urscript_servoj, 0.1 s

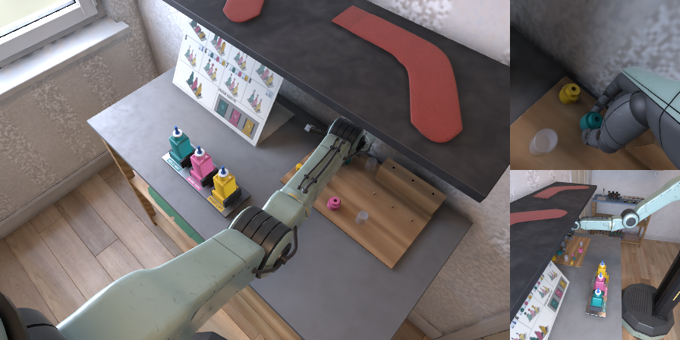R joints -20 42 46 -3 -51 4, 795 273 34, 0 0 -100, 96 29 0, 15, tips 19 31 148, 21 79 150, 8 52 85, -13 49 75. Torso joints 694. Base. Camera 237 -91 888, 30 46 -83, 83 -56 -1
servoj([-0.3486, 0.7341, 0.8017, -0.0440, -0.8867, 0.0673])
rq_move(221)
set_thumb([0.019, 0.031, 0.148])
set_index([0.021, 0.079, 0.150])
set_middle([0.008, 0.052, 0.085])
set_ring([-0.013, 0.049, 0.075])
set_torso([0.694])
set_base([0.000, 0.000, 0.0000])

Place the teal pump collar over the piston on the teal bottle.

servoj([-0.3697, 0.6834, 0.9750, -0.0306, -1.0088, 0.0448])
rq_move(255)
set_thumb([0.021, 0.045, 0.145])
set_index([0.022, 0.067, 0.147])
set_middle([0.008, 0.052, 0.081])
set_ring([-0.013, 0.049, 0.072])
set_base([0.000, 0.000, 0.0001])
